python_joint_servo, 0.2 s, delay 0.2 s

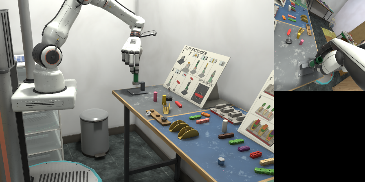R joints -31 29 90 -59 112 111, 533 166 143, 0 -1 -100, -35 -93 1, 27, tips 20 40 176, 34 90 179, 9 88 178, -14 57 92, -30 56 83. Torso joints 466. Base. Camera 278 -1434 549, 15 94 -32, 99 -16 1
arm.servo_j([-0.541, 0.502, 1.575, -1.032, 1.959, 1.932])
arm.gripper.move(0.027)
arm.move_thumb(0.020, 0.040, 0.176)
arm.move_index(0.034, 0.090, 0.179)
arm.move_middle(0.009, 0.088, 0.178)
arm.move_ring(-0.014, 0.057, 0.092)
arm.move_little(-0.030, 0.056, 0.083)
torso.move(0.466)
base.move(0.000, 0.000, 0.000)

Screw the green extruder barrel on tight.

arm.servo_j([-0.400, 0.641, 1.352, -0.859, 2.256, 2.268])
arm.gripper.move(0.006)
arm.move_thumb(0.026, 0.072, 0.166)
arm.move_index(0.031, 0.072, 0.173)
arm.move_middle(0.008, 0.073, 0.171)
arm.move_ring(-0.014, 0.058, 0.086)
arm.move_little(-0.029, 0.057, 0.078)
